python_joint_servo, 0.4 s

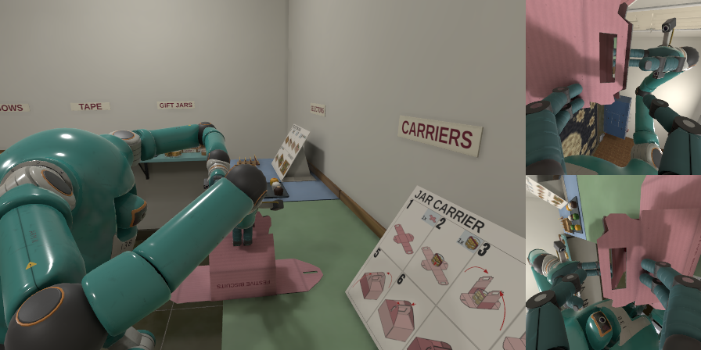R joints 62 73 -22 113 122 -69 136, 444 -129 180, -3 80 -60, 2 -60 -80, 76, tips 0 -47 146, 12 47 147, -12 46 147. L joints 101 67 -78 129 -74 12 -19, 394 -70 181, 3 -94 -34, 0 -34 94, 85, tips 0 51 145, 12 -51 147, -12 -50 146. Torso joints 411. Base. Camera 432 -804 471, 10 96 -26, 99 -10 -1
right.servo_j([1.084, 1.281, -0.381, 1.980, 2.128, -1.204, 2.369])
right.gripper.move(0.076)
right.move_thumb(0.000, -0.047, 0.146)
right.move_index(0.012, 0.047, 0.147)
right.move_middle(-0.012, 0.046, 0.147)
left.servo_j([1.754, 1.169, -1.367, 2.244, -1.298, 0.205, -0.340])
left.gripper.move(0.085)
left.move_thumb(0.000, 0.051, 0.145)
left.move_index(0.012, -0.051, 0.147)
left.move_middle(-0.012, -0.050, 0.146)
torso.move(0.411)
base.move(0.000, 0.000, 0.000)

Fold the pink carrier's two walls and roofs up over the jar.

right.servo_j([1.381, 1.245, -0.613, 2.023, 1.932, -1.330, 2.615])
right.gripper.move(0.075)
right.move_thumb(0.000, -0.046, 0.146)
right.move_index(0.012, 0.045, 0.147)
right.move_middle(-0.012, 0.045, 0.147)
left.servo_j([1.806, 1.143, -1.428, 2.232, -1.353, 0.164, -0.275])
left.move_thumb(0.000, 0.051, 0.146)
left.move_index(0.012, -0.050, 0.147)
